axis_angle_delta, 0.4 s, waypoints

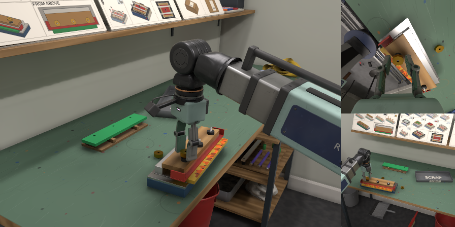R 566 -85 94, 0 0 -100, 88 -48 0, 37. Base. Camera 235 565 469, 47 -81 -36, -86 -51 3

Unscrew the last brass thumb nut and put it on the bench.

position: 0.0 0.0 0.0; rotation: 0.00 0.00 1.00 32.9; gripper: 2.1
base: 0.0 0.0 0.0
